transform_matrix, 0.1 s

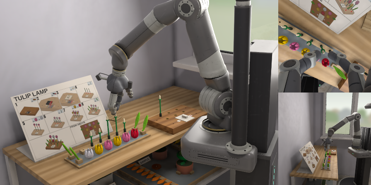R 541 -15 963, 22 -7 -97, 15 -98 11, 16, tips 0 -21 176, 30 125 157, 0 18 178, -30 124 157. Base. Camera -342 1381 1608, 45 -83 -33, -89 -46 -6
matrix: 0.963 0.146 0.224 0.541 0.166 -0.984 -0.071 -0.015 0.210 0.105 -0.972 0.963; gripper: 0.016; thumb: 0.000 -0.021 0.176; index: 0.030 0.125 0.157; middle: 0.000 0.018 0.178; ring: -0.030 0.124 0.157
base: 0.000 0.000 0.000

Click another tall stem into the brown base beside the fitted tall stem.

matrix: 0.963 0.146 0.224 0.541 0.166 -0.984 -0.071 -0.014 0.210 0.106 -0.972 0.948; gripper: 0.015; thumb: 0.000 -0.019 0.176; index: 0.030 0.124 0.158; middle: 0.000 0.016 0.178
